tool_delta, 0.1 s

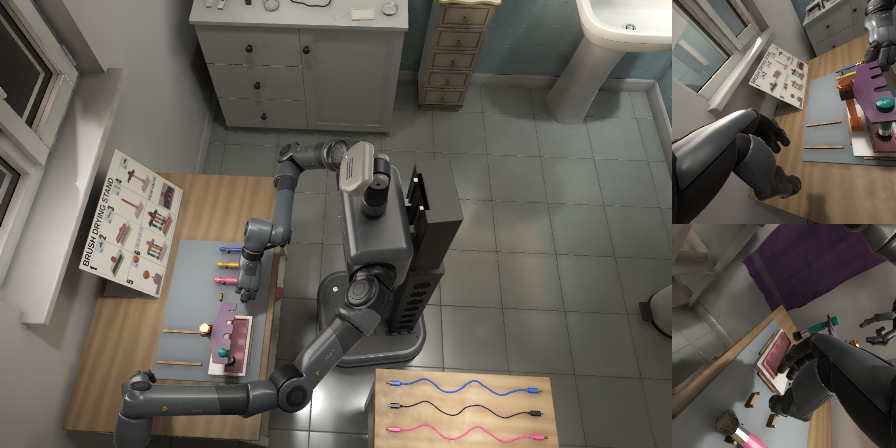R -287 1475 503, -35 94 -4, 0 -4 -100, 34, tips 17 22 124, 26 72 124, 6 72 125, -13 40 67. L -476 1320 169, 1 100 1, 53 0 -85, 46, tips 17 -15 124, 26 -78 125, 6 -78 125, -13 -40 66. Base. Camera 1597, -1 90 44, 100 1 0

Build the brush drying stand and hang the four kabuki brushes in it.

R479475512502518502499t500499500i500500500m500500500r500500500 L500500500500500500501t500500500i500501500m500501500r500500499 B500500500
